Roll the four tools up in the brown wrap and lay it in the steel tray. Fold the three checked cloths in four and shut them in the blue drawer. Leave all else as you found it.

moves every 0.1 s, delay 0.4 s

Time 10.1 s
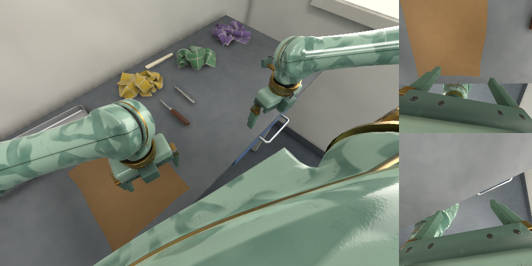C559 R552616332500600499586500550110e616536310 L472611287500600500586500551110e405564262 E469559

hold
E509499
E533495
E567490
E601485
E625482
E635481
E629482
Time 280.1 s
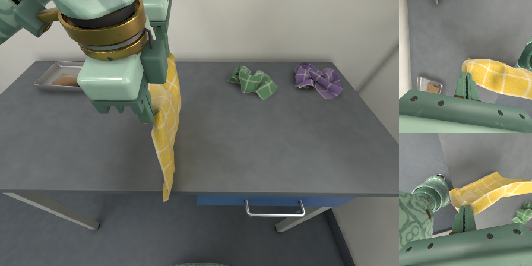C552 R478553301501599514501486599001e551499298 L479553354501599515500515401002e423522306 E500552

R490488500 L490488500503500500500
L497495500
hold
hold
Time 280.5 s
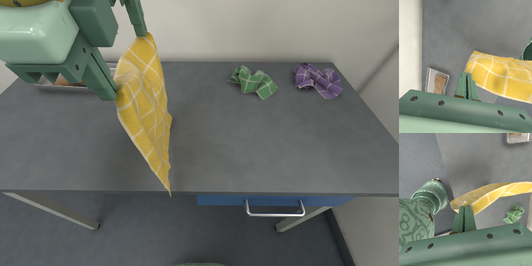C552 R468541301500598521501479598001e541493292 L468542354500598522499522402002e416516302 E500552

R500500499501500500500
hold
hold
hold
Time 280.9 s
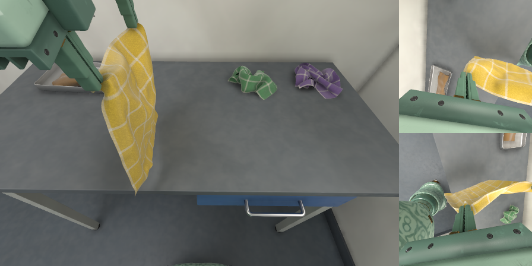C552 R465539302500597524501476597001e538491290 L466539354500597524499524403002e414515301 E500552

hold
R500499499
hold
hold
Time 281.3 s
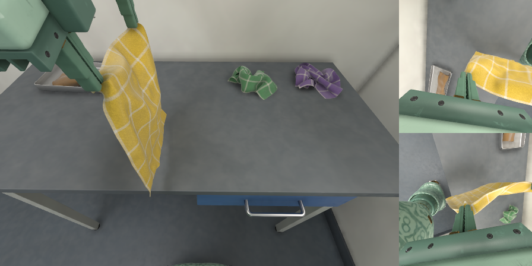C552 R465539302500597524501476597001e538491290 L466539354500597524499524403002e414515301 E500552

hold
hold
hold
hold
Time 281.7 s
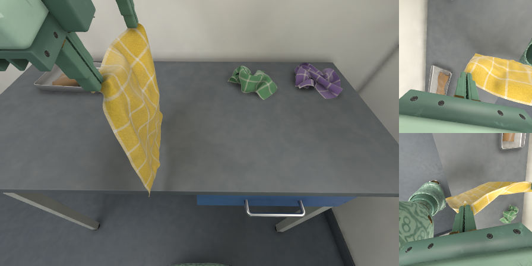C552 R465539301500597524501476597001e538491290 L466539354500597524500524403002e414515301 E500552

hold
hold
hold
hold
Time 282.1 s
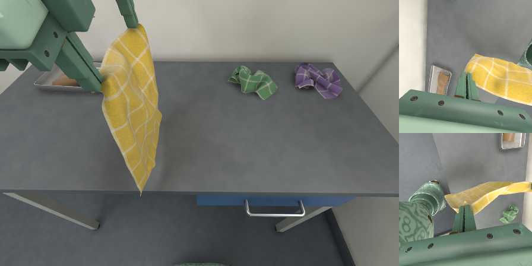C552 R465539301500597524501476597001e538491290 L466539354500597524500524403002e414515301 E500552

hold
hold
hold
hold
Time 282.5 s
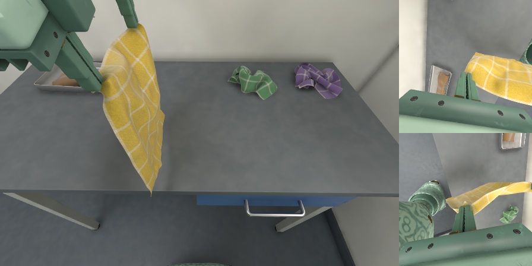C552 R465539301500597524501476597001e538491290 L466539354500597524500524403002e414515301 E500552

hold
hold
hold
hold
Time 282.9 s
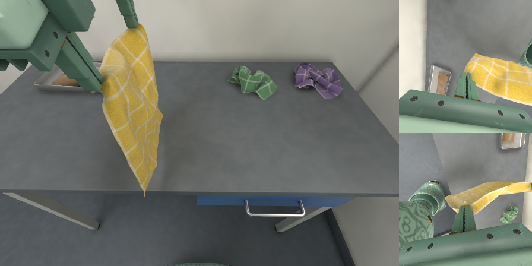C552 R465539301500597524501476597001e538491290 L466539354500597524500524403002e414515301 E500552

hold
hold
R507509499499500500500 L507508499499501500500
R514518498497501500500 L515517498498501500500
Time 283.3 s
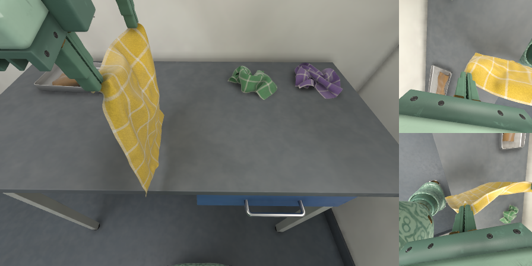C552 R465539301500597524501476597001e538491290 L466539354500597524500524403002e414515301 E500552

R521522498496501500500 L522523498497501500500
R524522499496501500500 L525523498496501500500
R525522498496501500500e524514515 L526521498496501500500
R525521498496501500500 L526520498497500500500
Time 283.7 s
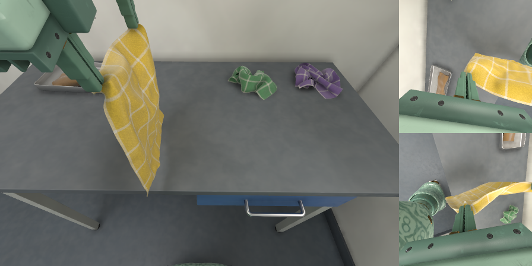C552 R466540301500597524501476597001e539492291 L467540354500597524499524403002e414515302 E500552

R525520499496500500500 L526520499497500500500
R525520499497500500500 L527520499497501500500
R525521499496501500500 L526520499497501500500
R526521499496501499500 L526521498497501500500
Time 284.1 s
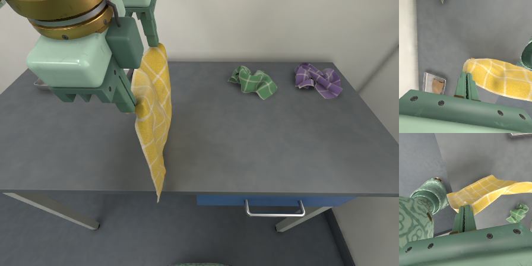C552 R475549301500598519502481598001e548497296 L476549354500598518498518402002e421520305 E500552

R525521499496501499500 L526521499497501500500
R524521498497501500500 L525521499497501500500
R523522498497501500500 L525522498497500500500
R523522499497500500500 L524522498497500500500
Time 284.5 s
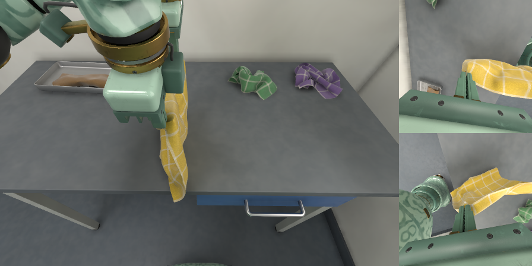C552 R486558300500599514503486599001e559502301 L487558354500599513497513401002e430524307 E500552

R523523499496500499500 L524523498497501500500
R523523499496501500500e522522503 L524522499497501499500
R522524499496501500500e522525503 L524523498497501499500
R522524499497501500500 L523523499497501500500
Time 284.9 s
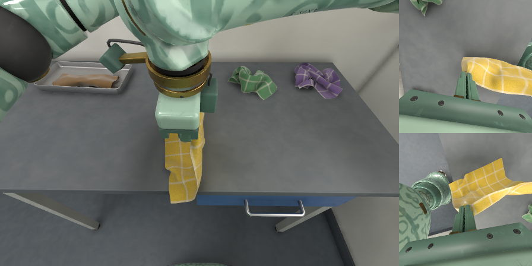C552 R496567300500600509504491600001e568509303 L498567353500600508497508400002e440528309 E500552

R521523499497501499500 L522523499498501500500
R521522498 L522522498
R519521498499500500500 L520521498500501500500
R517519499 L518518499
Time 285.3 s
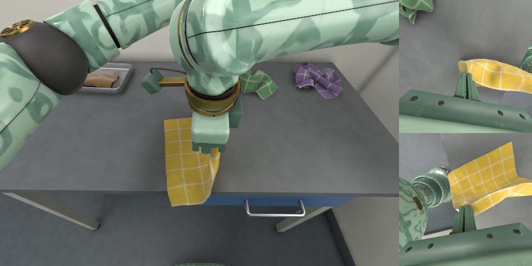C552 R505577299500600503505497600001e578517304 L508577352500600503496503400002e451534308 E500552

R515517500500501500500 L516516500
R512514500 L513513500
R507508499 L507508499
L502502499
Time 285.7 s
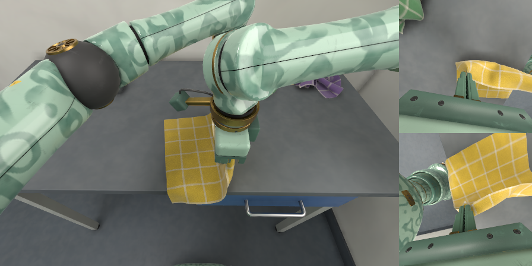C552 R514586299500600500505500600001e587525303 L517586352500600500494500400002e461538306 E500552

L500499500
hold
hold
hold
